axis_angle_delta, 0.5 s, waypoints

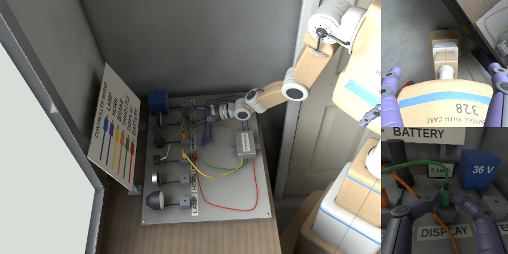R 190 -716 921, 53 -81 -22, -83 -55 2, 7, tips 0 -11 145, 0 13 146. L 284 -1 1446, 0 0 -100, 0 -100 0, 126, tips 0 75 146, 0 -74 147. Base. Camera 851 -1 2090, -42 -45 -79, -63 77 -10

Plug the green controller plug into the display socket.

right position: -0.1 0.0 0.2; rotation: 0.89 0.44 -0.07 0.8; gripper: 0.0; thumb: 0.0 2.6 -1.4; index: 0.0 -3.7 -2.4
left position: 0.0 -0.2 0.0; rotation: 0.26 -0.96 -0.05 0.1
